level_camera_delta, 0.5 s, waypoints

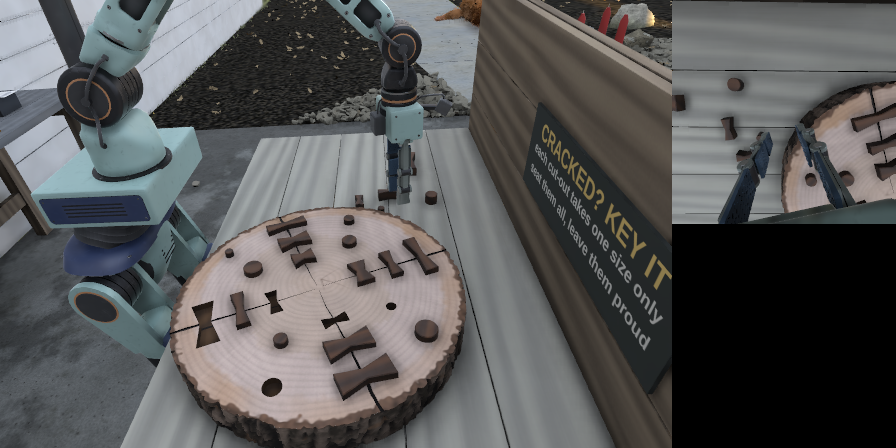R 90 465 745, 0 100 -1, 21 -1 -98, 43. Base. Camera 574, -5 59 80, 100 8 0

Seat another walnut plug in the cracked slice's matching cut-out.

R585539594500512499500 B500500500
